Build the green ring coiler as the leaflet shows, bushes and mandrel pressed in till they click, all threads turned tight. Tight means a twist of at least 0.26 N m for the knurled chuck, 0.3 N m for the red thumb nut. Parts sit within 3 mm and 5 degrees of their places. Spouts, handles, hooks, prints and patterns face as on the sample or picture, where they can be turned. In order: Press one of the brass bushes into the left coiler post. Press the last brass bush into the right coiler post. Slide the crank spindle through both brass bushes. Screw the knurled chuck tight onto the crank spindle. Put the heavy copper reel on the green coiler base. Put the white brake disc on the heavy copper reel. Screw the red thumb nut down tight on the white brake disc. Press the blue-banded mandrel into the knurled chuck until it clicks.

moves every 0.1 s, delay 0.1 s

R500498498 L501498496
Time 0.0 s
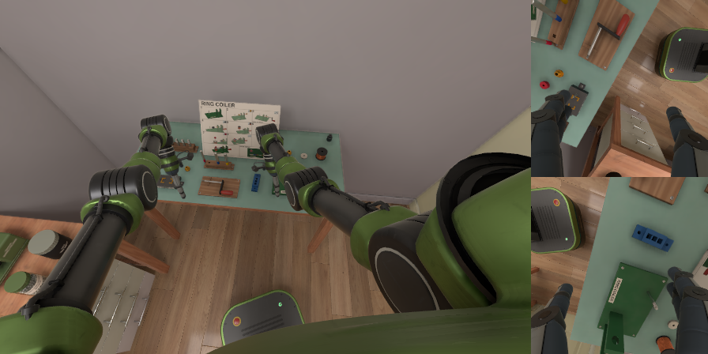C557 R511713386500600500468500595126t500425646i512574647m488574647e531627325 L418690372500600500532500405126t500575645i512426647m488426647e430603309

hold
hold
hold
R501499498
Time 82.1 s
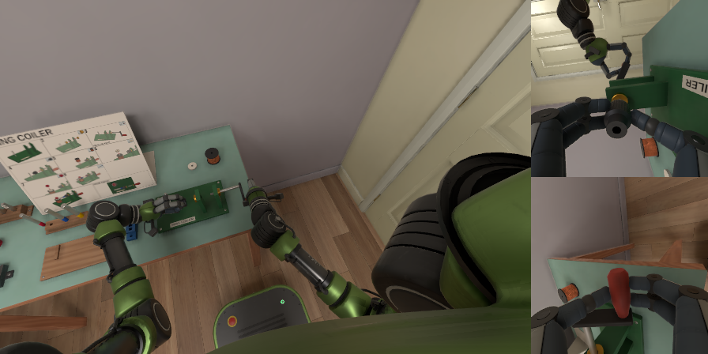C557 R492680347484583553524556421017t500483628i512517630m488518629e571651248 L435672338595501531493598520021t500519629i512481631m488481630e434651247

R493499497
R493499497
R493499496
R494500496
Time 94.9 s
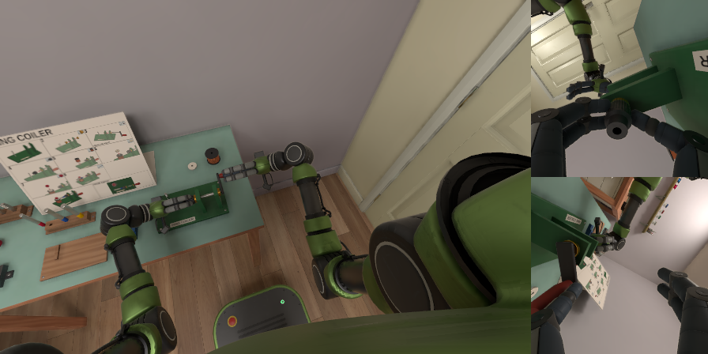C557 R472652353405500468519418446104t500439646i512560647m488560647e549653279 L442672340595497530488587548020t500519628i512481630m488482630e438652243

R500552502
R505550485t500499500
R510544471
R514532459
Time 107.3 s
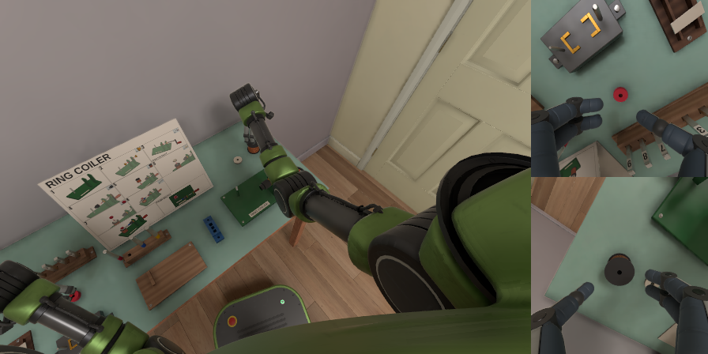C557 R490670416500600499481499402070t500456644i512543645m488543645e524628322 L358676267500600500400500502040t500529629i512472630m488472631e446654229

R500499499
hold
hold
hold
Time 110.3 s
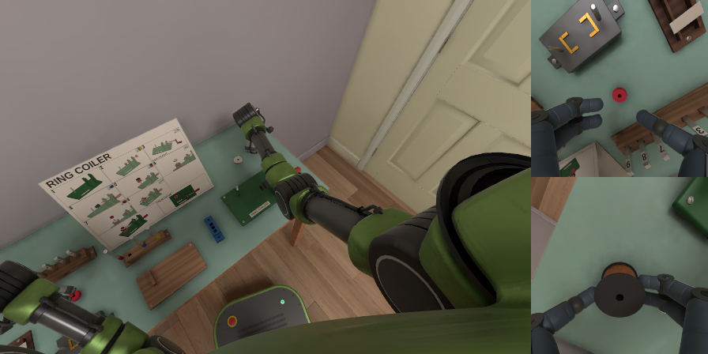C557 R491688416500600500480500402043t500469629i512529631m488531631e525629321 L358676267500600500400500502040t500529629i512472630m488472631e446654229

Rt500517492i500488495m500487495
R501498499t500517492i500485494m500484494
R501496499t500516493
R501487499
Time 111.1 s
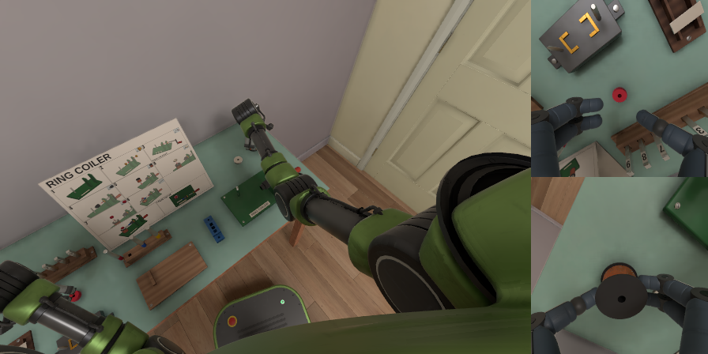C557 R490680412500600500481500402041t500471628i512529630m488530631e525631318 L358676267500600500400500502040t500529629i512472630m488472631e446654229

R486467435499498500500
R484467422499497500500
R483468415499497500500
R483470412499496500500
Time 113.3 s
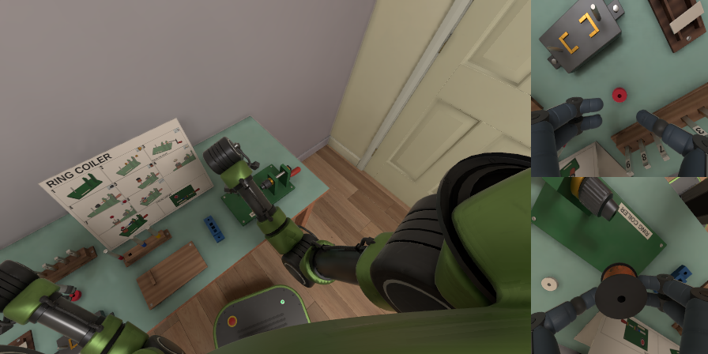C557 R478668355499600494489494401041t500471628i512528630m488530630e531649286 L358676267500600500400500502040t500529629i512472630m488472631e446654229

R501507499
R501507499
R501499499
R502498500
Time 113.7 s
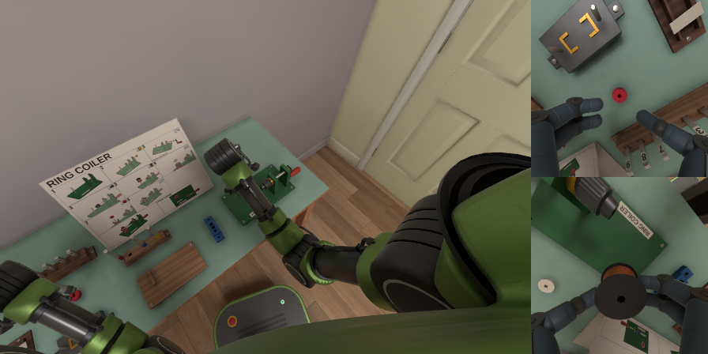C557 R478669355499600494489494401041t500471628i512528630m488530630e531649286 L358676267500600500400500502040t500529629i512472630m488472631e446654230

R502498500
hold
hold
hold
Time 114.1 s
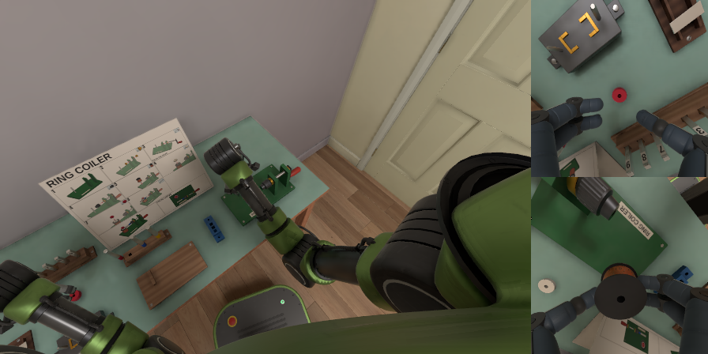C557 R478669355499600494489494401041t500471629i512528630m488530630e531649285 L358676267500600500400500502040t500529629i512472630m488472631e446654229

hold
R502498500501500500500
R502497500502500499500
R502499500503500499500
R502502500
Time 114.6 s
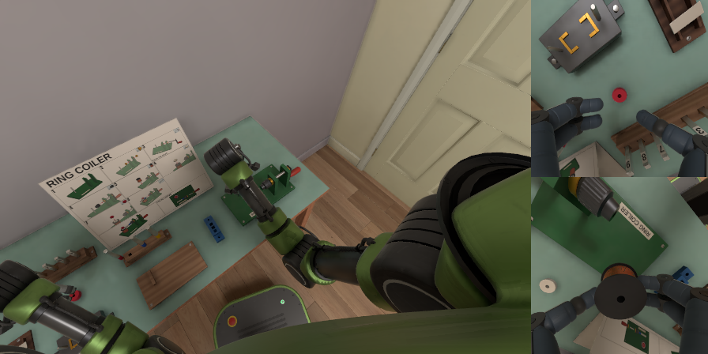C557 R478669355500600496489496401041t500471629i512528630m488530630e531649285 L358676267500600500400500502040t500529629i512472630m488472631e446654229

R501505500
R501506499
R501506499
R501506499
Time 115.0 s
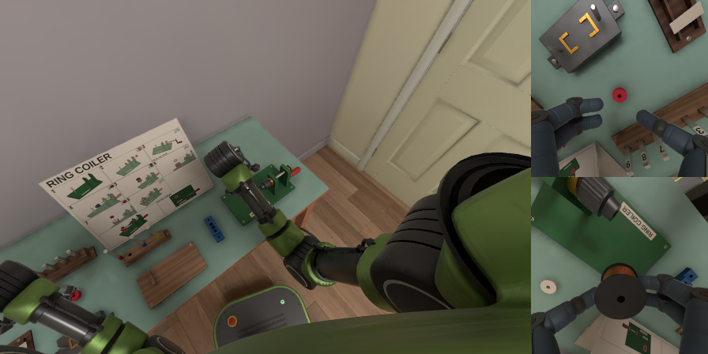C557 R478671355500600497489497401041t500471629i512528630m488530630e532650284 L358676267500600500400500502040t500529629i512472630m488472631e446654229

R501506500
R501506500
R501506499
R501507499
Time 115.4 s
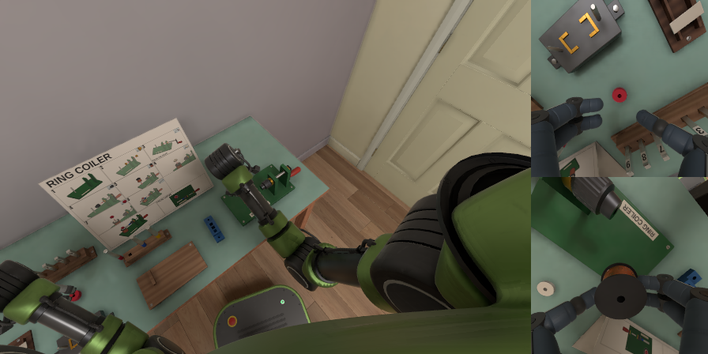C557 R478673356500600497489497401041t500471629i512528630m488530630e533650283 L358676267500600500400500502040t500529629i512472630m488472631e446654229

R501507499
R501499499
hold
hold
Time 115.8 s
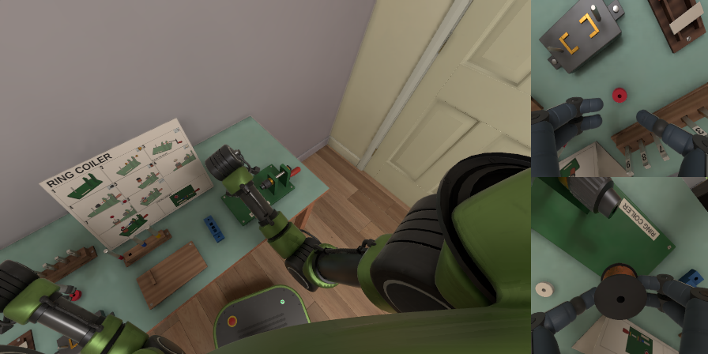C557 R478674356500600497489497401041t500470629i512528630m488529630e533650284 L358676267500600500400500502040t500529629i512472630m488472631e446654230

R501498500
hold
hold
hold
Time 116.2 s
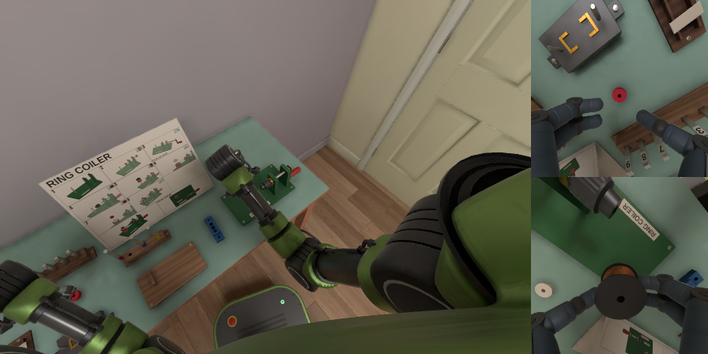C557 R478674356500600497489497401041t500470629i512528630m488529630e533650283 L358676267500600500400500502040t500529629i512472630m488472631e446654229

R501500499
R501503499
R501505499
R501506499
R502506499
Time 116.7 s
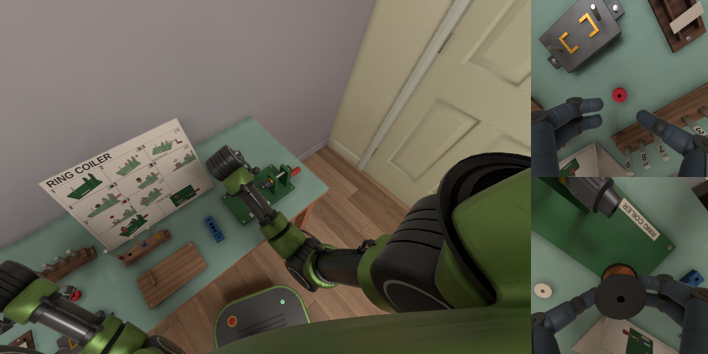C557 R478675355500600497489497401041t500470629i512528630m488529630e533650283 L358676267500600500400500502040t500529629i512472630m488472631e446654229

R502506499
R502506499
R501506500
R501506500
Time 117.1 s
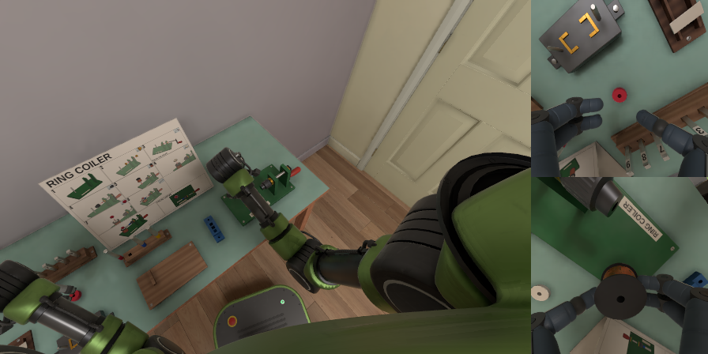C557 R478677355500600497489497401041t500470629i512528630m488529630e534650282 L358676267500600500400500502040t500529629i512472630m488472631e446654229

R501507500
R501507499
R501507499
R501506499
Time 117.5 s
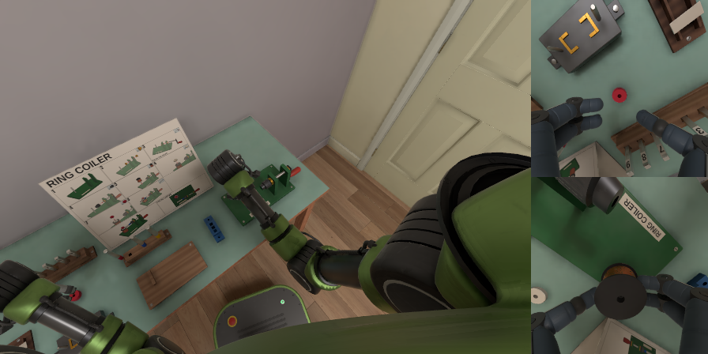C557 R478680355500600497489497401041t500470629i512528630m488529630e535651282 L358676267500600500400500502040t500529629i512472630m488472631e446654229

R501506500
R501506500
R501506500t500516494i500485493m500486495
R501506499
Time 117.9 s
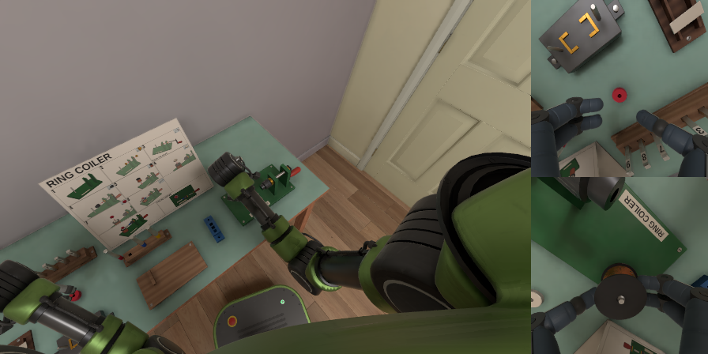C557 R478682356500600497489497401041t500471629i512528630m488529630e535651281 L358676267500600500400500502040t500529629i512472630m488472631e446654229

R501507499
R501507499
R501507500
R501506500
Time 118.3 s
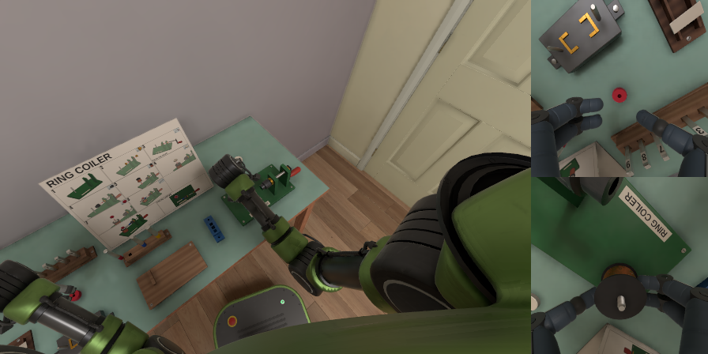C557 R478685355500600497489497401041t500470629i512528630m488529630e535651281 L358676267500600500400500502040t500529629i512472630m488472631e446654229

R501506500
R501505499
hold
R501499500
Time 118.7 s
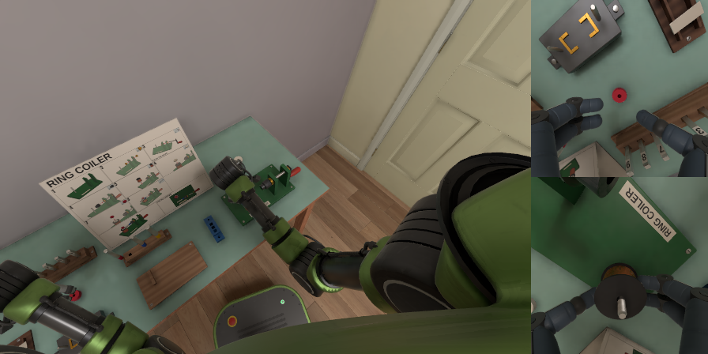C557 R478686356500600497489497401041t500470629i512528630m488529630e536651281 L358676267500600500400500502040t500529629i512472630m488472631e446654230

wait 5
Rt500513495i500488495m500488496
Rt500505498i500495498m500495499
R501500499t500499500i500501500m500501500
Rt500498500i500502500m500502500
Rt500497502i500503501m500503503
Rt500496504i500504503m500503505
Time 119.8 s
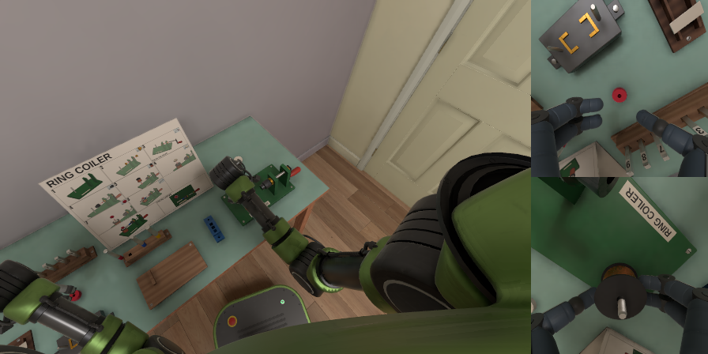C557 R478686356500600497489497401047t500468629i512530630m488532631e536651281 L358676267500600500400500502040t500529629i512472630m488472631e446654229

Rt500489514i500512514m500510514
R501497499t500492512i500510513m500508511
R501488499t500494508
R501476501
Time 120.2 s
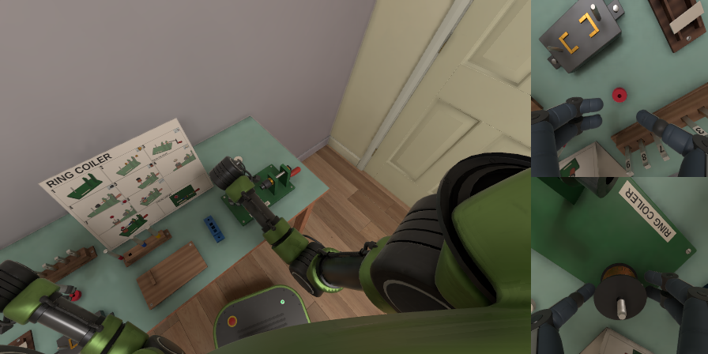C557 R478685355500600497489497401067t500458642i512542643m488542643e536651281 L358676267500600500400500502040t500529629i512472630m488472631e446654229

R500460506500499500500i500500501m500500501
R499450514499498500500
R496453533499497500500
R495465553499497500500
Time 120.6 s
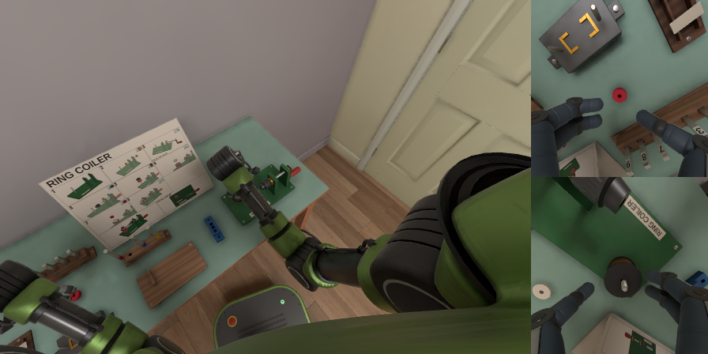C557 R478672359500600496491496401068t500457643i512542644m488542644e531649286 L358676267500600500400500502040t500529629i512472630m488472631e446654230

R494488570500496500500
R494509580501496500500
R495526580503496500500
R496534575504496501500
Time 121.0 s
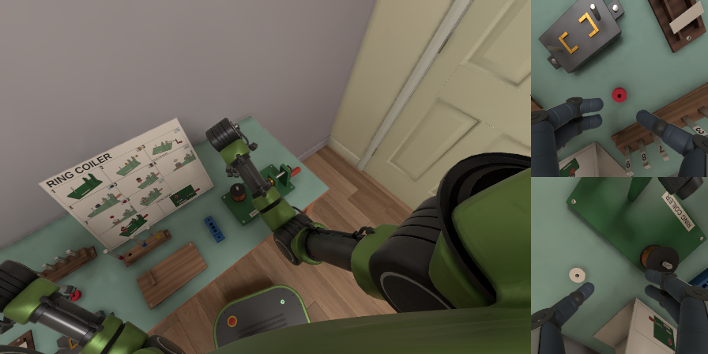C557 R475672382501600496495496400068t500457643i512542644m488542644e524642301 L358676267500600500400500502040t500529629i512472630m488472631e446654229

R497532560
R499526544503497501500
R500517526
R500509513
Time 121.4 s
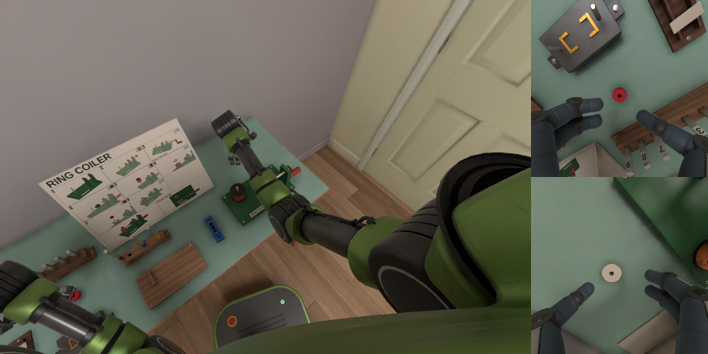C557 R474681398500600498498498400068t500457643i512542644m488542644e522636310 L358676267500600500400500502040t500529629i512472630m488472631e446654229

R500504505
hold
hold
hold
hold
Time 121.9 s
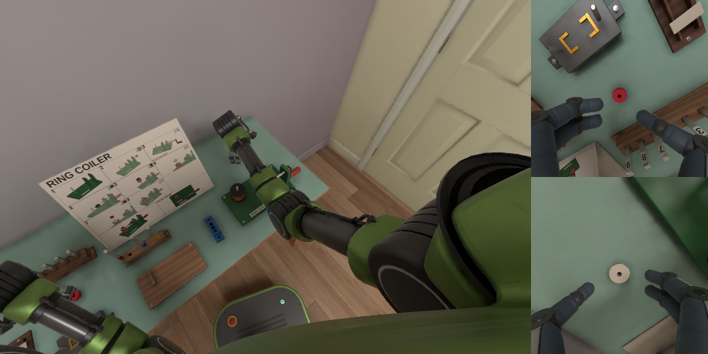C557 R474682400500600499498499400068t500457643i512542644m488542644e521635311 L358676267500600500400500502040t500529629i512472630m488472631e446654229

R501506500t500508489i500492489m500492489 L501506500
R501513500t500508494i500496498m500496498 L501514501
R501524500t500510498i500493499m500493499 L500526502
R501531500t500503493i500497493m500497493 L500535502
R501531500t500501493i500498493m500498493 L500538502
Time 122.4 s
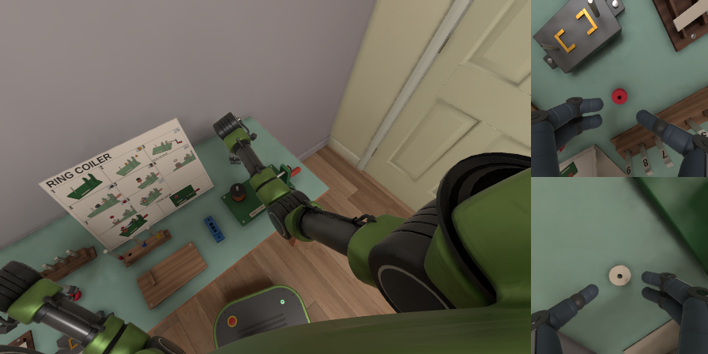C557 R474688400500600499498499400049t500467636i512533639m488533639e521635311 L358682268500600500400500502040t500529629i512472630m488472631e447654228

R501526500i500500493m500500493 L501537501
R501516500t500502499i500500499m500500499 L501530501
Rt500511496i500492497m500492497 L501522500
R501503499t500503499i500498500m500498500 L501514500
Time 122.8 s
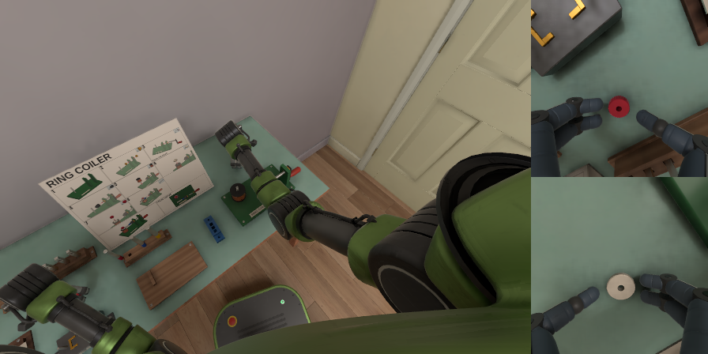C557 R474694400500600499498499400048t500468631i512533633m488533633e522635311 L358692268500600500400500502040t500529629i512472630m488472631e450654227

Rt500497499i500500498m500500498
Rt500494501
hold
hold
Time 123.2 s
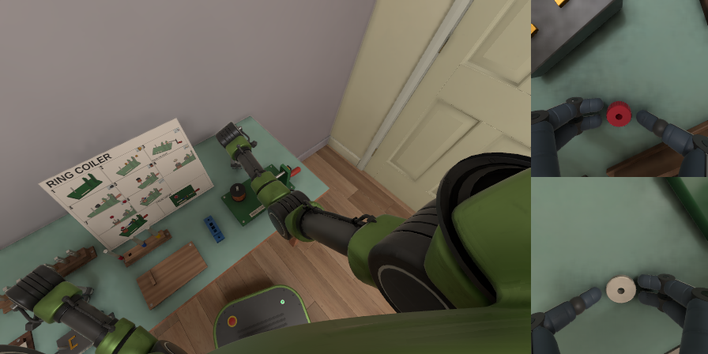C557 R474695400500600499498499400046t500468630i512531631m488531631e522635311 L358695268500600500400500502040t500529629i512472630m488472631e450654227

hold
Rt500504500i500496500m500496500 Lt500496500i500504500m500504500
R501499500501501500500t500505500i500495500m500495500 Lt500495500i500505500m500505500
Rt500505500i500495500m500495500 Lt500495500i500505500m500505500
Rt500505500i500495500m500495500 Lt500495500i500505500m500505500
Rt500505500i500495500m500495500 Lt500495500i500505500m500505500
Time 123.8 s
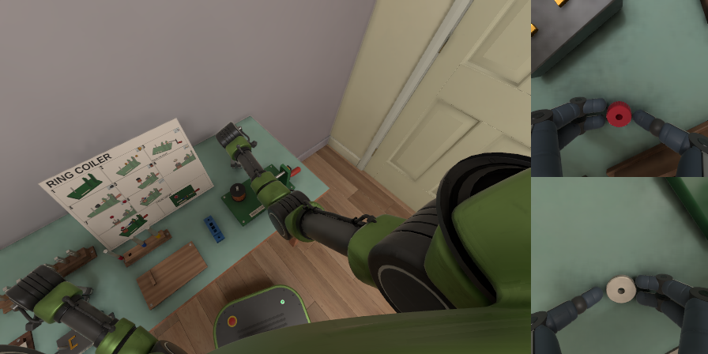C557 R474695400500600500498500400037t500472630i512526631m488526631e521636311 L358695268500600500400500502030t500524629i512477630m488477631e450654227

Rt500505500i500495500m500495500 Lt500495500i500505500m500505500
Rt500503500i500495500m500495500 Lt500495500i500505500m500505500
Rt500502499i500499499m500499499 Lt500499500i500501500m500501500
Rt500504498i500498499m500498499 Lt500497498i500502499m500502499
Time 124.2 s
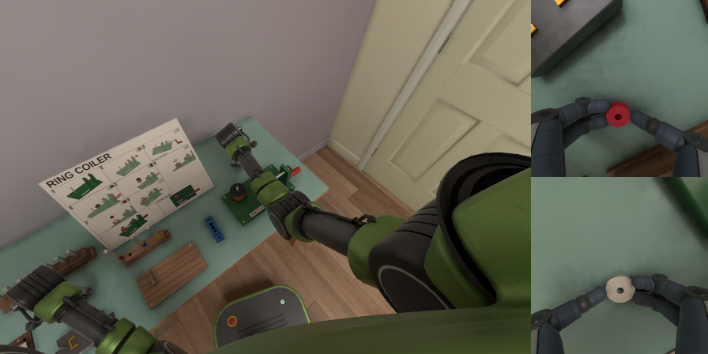C557 R474695400500600500497500400030t500476630i512522631m488522631e521636311 L358694268500600500400500502022t500520630i512481631m488481631e450654227

Lt500493495i500504497m500504497
Rt500505498i500497499m500497499 Lt500491495i500506497m500506497
hold
Li500507497m500507497
